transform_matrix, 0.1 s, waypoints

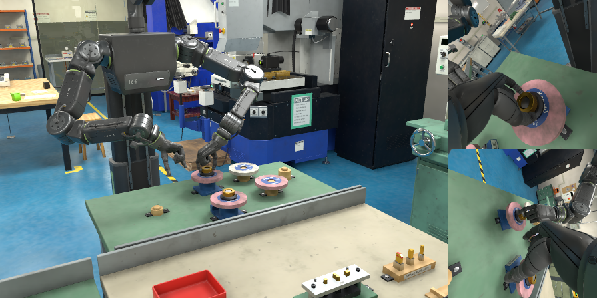R 453 -51 996, 37 15 -92, -37 93 0, 50, tips 12 -4 104, 13 82 105, 5 36 62, -9 34 55, -18 33 50. L 385 109 942, 0 1 -100, 38 92 1, 26, tips 15 -13 104, 14 -66 106, 6 -37 54, -8 -34 47, -18 -34 43. Base. Camera 1716 -663 1498, -80 52 -30, 55 84 -2
right matrix: -0.852 -0.366 0.374 0.453 -0.335 0.931 0.147 -0.051 -0.402 0.000 -0.916 0.996; gripper: 0.050; thumb: 0.012 -0.004 0.104; index: 0.013 0.082 0.105; middle: 0.005 0.036 0.062; ring: -0.009 0.034 0.055; little: -0.018 0.033 0.050
left matrix: -0.925 0.381 0.001 0.385 0.381 0.924 0.013 0.109 0.004 0.013 -1.000 0.942; gripper: 0.026; thumb: 0.015 -0.013 0.104; index: 0.014 -0.066 0.106; middle: 0.006 -0.037 0.054; ring: -0.008 -0.034 0.047; little: -0.018 -0.034 0.043
base: 0.000 0.000 0.000

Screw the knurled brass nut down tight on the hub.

right matrix: -0.849 -0.365 0.383 0.452 -0.336 0.931 0.144 -0.051 -0.409 -0.006 -0.913 0.996; gripper: 0.051; thumb: 0.013 -0.005 0.104; index: 0.013 0.083 0.105
left matrix: -0.976 -0.218 0.000 0.382 -0.218 0.976 0.001 0.110 0.000 0.001 -1.000 0.942; gripper: 0.032; thumb: 0.013 -0.009 0.104; index: 0.013 -0.070 0.106; middle: 0.006 -0.037 0.058; ring: -0.008 -0.033 0.050; little: -0.017 -0.033 0.047
